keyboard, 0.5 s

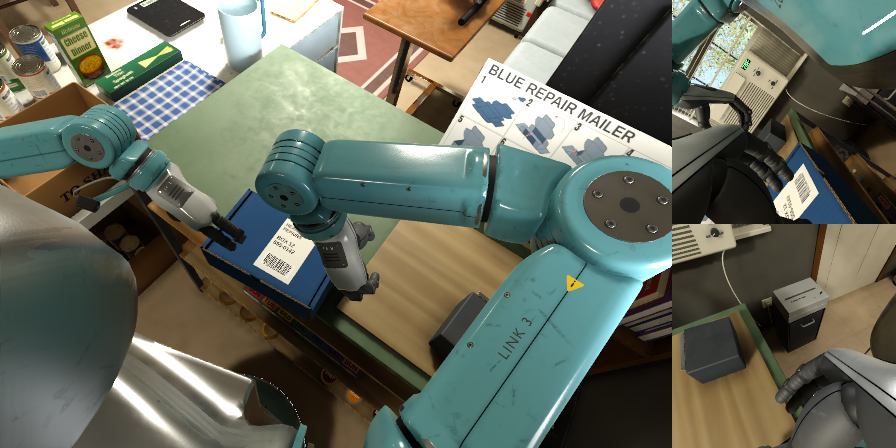R 96 507 238, 46 76 46, 7 49 -87, 47, tips 15 16 124, 21 78 125, 4 77 125. L -145 569 297, 31 95 5, -82 24 53, 41, tips 15 -19 124, 21 -75 126, 4 -75 126. Base. Camera 720, 8 86 50, 100 -9 0

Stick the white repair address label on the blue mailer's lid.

R> x1 L> d31 f66 s63 i6 e4 j1
